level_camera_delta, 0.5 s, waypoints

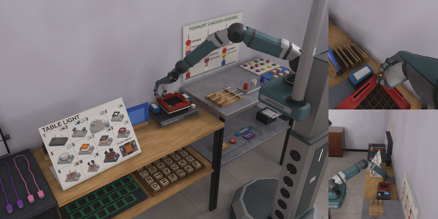R -55 914 1564, -17 96 -24, -76 2 65, 16, tips 12 31 124, 24 62 125, 6 62 124. Base. Camera 1033, -2 54 84, 100 3 0

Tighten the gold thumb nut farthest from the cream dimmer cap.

R498500498500500500507t499496500i500505500m500504500 B500500500
